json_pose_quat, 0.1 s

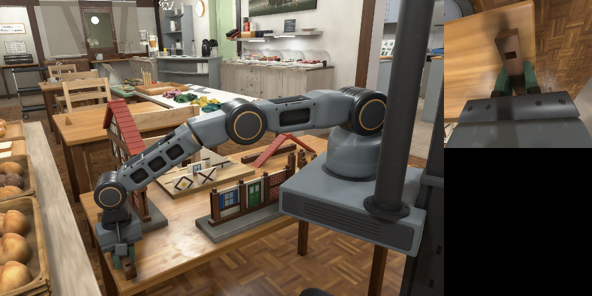R 445 495 15, 0 0 -100, 34 94 0, 24. Base. Camera -157 840 521, 59 -74 -33, -79 -61 -4
{"arm": {"position": [0.445, 0.495, 0.015], "rotation": [0.001, -0.174, -0.985, 0.000], "gripper": 0.024}, "base": [0.000, 0.000, 0.000]}

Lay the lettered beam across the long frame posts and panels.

{"arm": {"position": [0.445, 0.495, 0.031], "rotation": [0.001, -0.173, -0.985, 0.001], "gripper": 0.000}}
